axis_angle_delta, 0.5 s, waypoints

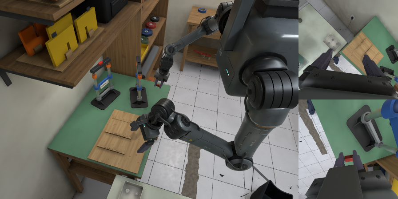R 316 -398 145, 19 -1 -98, 94 -28 18, 29. L 408 202 372, 42 5 -90, 36 -93 12, 94. Base. Camera 371 645 1088, 0 -69 -73, -100 -5 5

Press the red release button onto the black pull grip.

right position: 5.0 0.0 12.1; rotation: 0.63 -0.40 -0.67 34.8; gripper: 0.0
left position: 0.0 0.0 0.0
